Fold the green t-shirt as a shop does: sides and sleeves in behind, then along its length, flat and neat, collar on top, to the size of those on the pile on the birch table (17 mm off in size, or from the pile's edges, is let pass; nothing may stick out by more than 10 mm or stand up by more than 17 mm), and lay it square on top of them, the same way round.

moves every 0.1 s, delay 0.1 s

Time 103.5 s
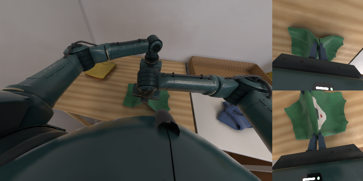C553 R512601316507594533598500480007e584556294 L519601350500600500598500481008e448549326 E514553

R501493500 L500493500
R501494500 L500494500e500494501
R500495500 L500495500
hold
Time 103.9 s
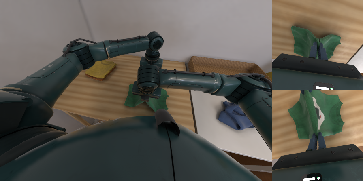C553 R513598316507594533598500480007e584554294 L519598350500600500598500480008e448547326 E514553

L500500500
hold
hold
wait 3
R500495500501500500500e499492502 L501495500
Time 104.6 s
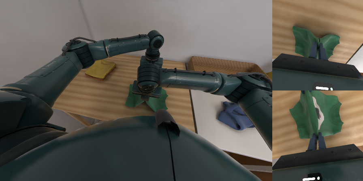C553 R512598316507594533598500480007e584554294 L520597350500600500598500481008e448547326 E514553

R500491499e501486503 L501490500
R500490499e500486503 L500490500
R500492500e501489502 L500492500
R500493501e501493501 L500493500
